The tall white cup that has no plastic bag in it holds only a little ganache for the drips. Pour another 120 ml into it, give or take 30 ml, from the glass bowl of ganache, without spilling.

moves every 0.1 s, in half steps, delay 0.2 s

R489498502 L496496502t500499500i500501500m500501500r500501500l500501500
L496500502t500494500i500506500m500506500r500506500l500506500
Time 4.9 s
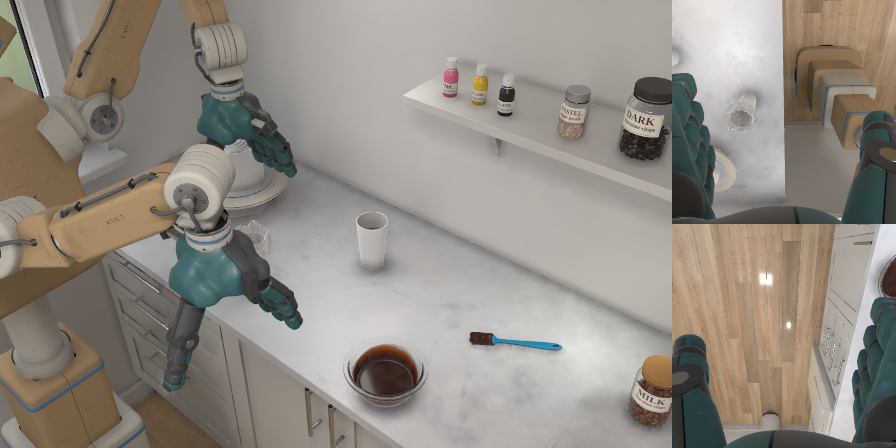C538 R455689428499600500568501574156t500404681i543593684m514593684r486593684l457593684e379651444 L449688532500600500433500426157t500597680i543407683m514407683r486407683l457407683e409595601

L499504502t500488500i500512500m500512500r500512500l500512500
L499504502t500488500i500512500m500512500r500512500l500512500
R486500502 Lt500490500i500511500m500511500r500511500l500511500
Lt500490499i500511500m500511500r500511500l500511500
L494496501t500490500i500511500m500511500r500511500l500511500
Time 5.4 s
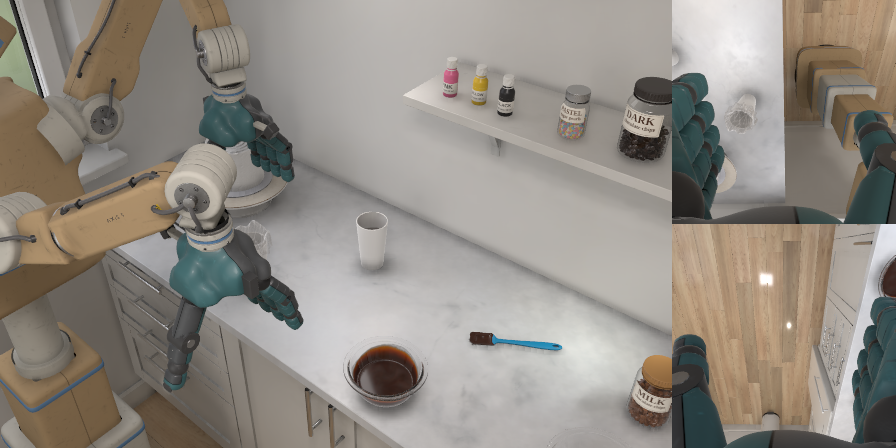C538 R456689428499600500568501574156t500404681i543593684m514593684r486593684l457593684e379650445 L449689532499600500433500426138t500584681i543420684m514420684r486420684l457420684e409595600

Lt500490500i500511500m500511500r500511500l500511500
Lt500490500i500511500m500511500r500511500l500511500
Lt500490500i500511500m500511500r500511500l500511500
L495496504t500490500i500511500m500511500r500511500l500511500
L492494504t500490500i500511500m500511500r500511500l500511500
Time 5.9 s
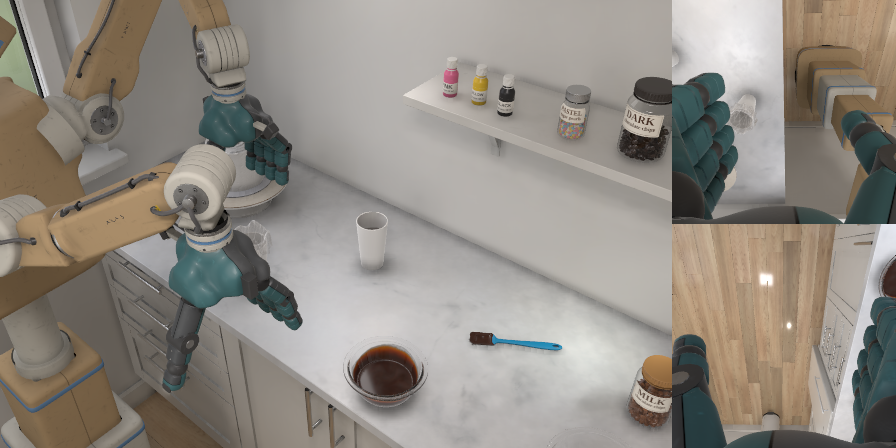C538 R455689428499600500568501574156t500404681i543593684m514593684r486593684l457593684e379651445 L449689531499600500433500426111t500572681i543435684m514435684r486435684l457435684e409595600

Lt500490500i500511500m500511500r500511500l500511500
L492494504t500490500i500511500m500511500r500511500l500511500
L493496502t500490500i500512500m500512500r500512500l500512500
Lt500490500i500512500m500512500r500512500l500512500
Lt500489500i500512500m500512500r500512500l500512500
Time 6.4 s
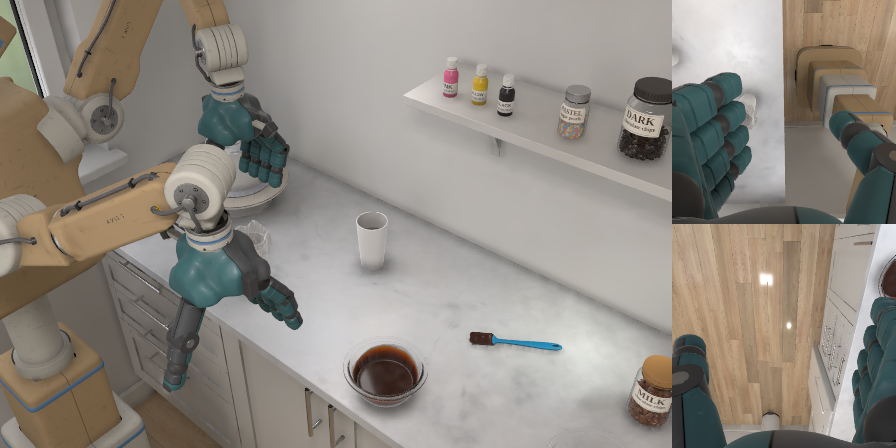C538 R456689428499600500568501574156t500404681i543593684m514593684r486593684l457593684e379651445 L449688532500600500433500426082t500560681i543452684m514452684r486452684l457452684e409596601

Lt500489499i500506499m500506499r500506499l500506499
Lt500489499i500506499m500506499r500506499l500506499
Lt500488500i500504500m500504500r500504500l500504500
Lt500497500i500500501m500500501r500500501l500500501
L494496501t500493499i500504500m500504500r500504500l500504500
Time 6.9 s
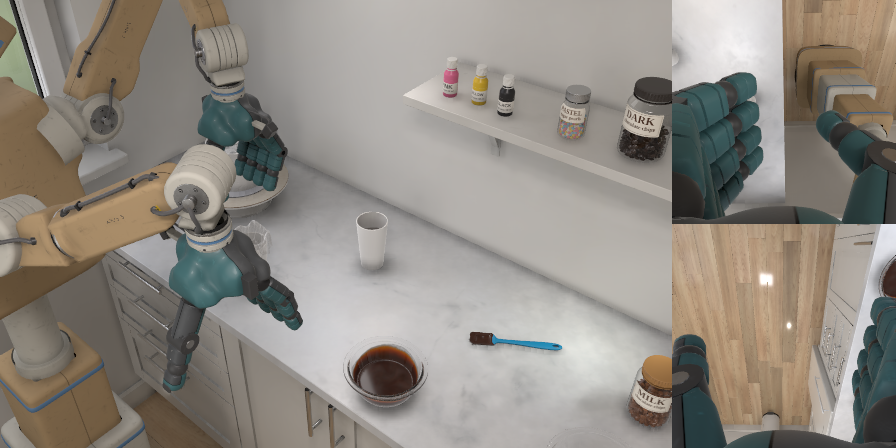C538 R456689428499600500568501574156t500404681i543593684m514593684r486593684l457593684e379651445 L449689532499600500433500426053t500544680i543466683m514466683r486466683l457466683e409596601

L495498496497500500500t500497500i500501500m500501500r500501500l500501500
L494502491493498502500t500495500
L495504486489498505500t500498500i500501500m500501500r500501500l500501500
L494504481485498507500t500489498i500505499m500505499r500505499l500505499
L496506475482496507500t500497500i500500499m500500499r500500499l500500499
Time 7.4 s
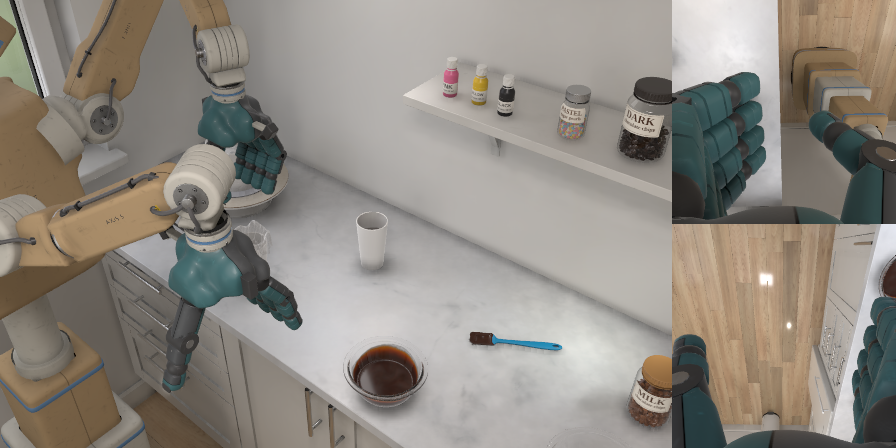C538 R455689428499600500568501574156t500404681i543593684m514593684r486593684l457593684e379651445 L448690529498600496433495426046t500539680i543467684m514467684r486467684l457467684e411597602

L495506469479494509500i500499500m500499500r500499500l500499500
L493506465476494512500
L495506459473492513500
L497504456471490513500
L499500454468490514500
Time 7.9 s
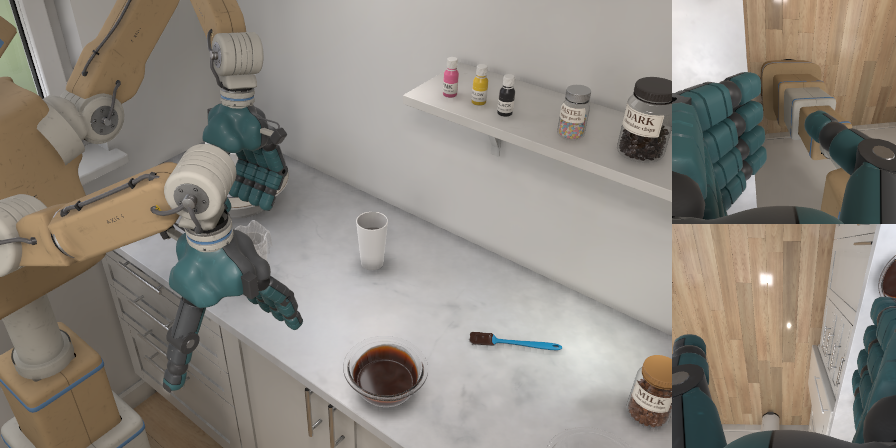C538 R456689428499600500568501574156t500404681i543593684m514593684r486593684l457593684e379651445 L448692520489596476439474425042t500535680i543468683m514468683r486468683l457468683e418604606

L503498452464488516500
L507496453463484517500
L510492453461480519500
L514488453460478521500
L522484457459476522500
